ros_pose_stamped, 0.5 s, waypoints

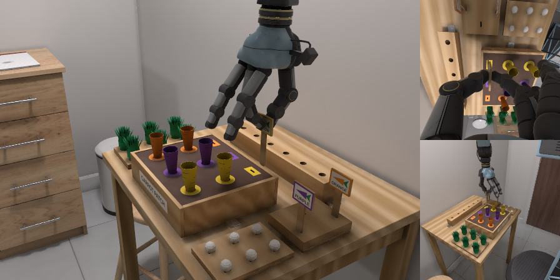R 538 143 192, -5 -1 -100, -98 -21 5, 0, tips 0 -13 175, 30 99 175, 0 9 178, -30 102 173. Camera 217 -503 472, 28 87 -42, 95 -31 0
pose: {position: {x: 0.5376, y: 0.1426, z: 0.1921}, orientation: {x: 0.777, y: -0.628, z: -0.016, w: 0.021}}
gripper: {position: 0.0000}
thumb: {thumb_x: 0.0000, thumb_y: -0.0126, thumb_z: 0.1752}
index: {index_x: 0.0303, index_y: 0.0987, index_z: 0.1749}
middle: {middle_x: 0.0000, middle_y: 0.0094, middle_z: 0.1776}
ring: {ring_x: -0.0303, ring_y: 0.1023, ring_z: 0.1733}

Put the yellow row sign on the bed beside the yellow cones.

pose: {position: {x: 0.5266, y: 0.1656, z: 0.1810}, orientation: {x: 0.778, y: -0.628, z: -0.018, w: 0.021}}
thumb: {thumb_x: 0.0000, thumb_y: -0.0044, thumb_z: 0.1719}
index: {index_x: 0.0303, index_y: 0.0943, index_z: 0.1763}
middle: {middle_x: 0.0000, middle_y: -0.0044, middle_z: 0.1715}
ring: {ring_x: -0.0303, ring_y: 0.0966, ring_z: 0.1756}
